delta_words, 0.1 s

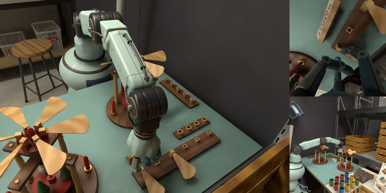R 12 558 371, -2 100 4, 55 5 -83, 30, tips 0 28 103, 18 10 147, -18 10 147. Base. Camera 1432, 2 62 78, 100 -4 0

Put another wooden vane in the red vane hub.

R down 4 away 1t500500500i500500500m500500500 B500500500
